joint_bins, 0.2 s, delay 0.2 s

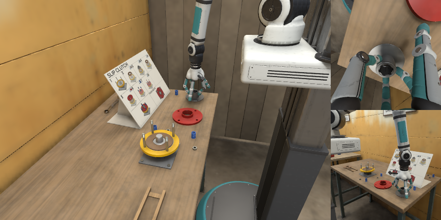R joints 40 54 115 0 11 -17, 388 -272 43, 0 0 -100, 92 -38 0, 43, tips 0 -28 146, 100 -32 140, 18 24 146, -18 24 146, -100 -33 140. Torso joints 893. Base. Camera 191 834 591, 28 -81 -51, -95 -30 -4

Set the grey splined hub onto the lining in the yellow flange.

123 115 138 128 131 131 46 128 128 128 126 128 129 128 128 128 128 128 128 128 128 128 128 128 128 128
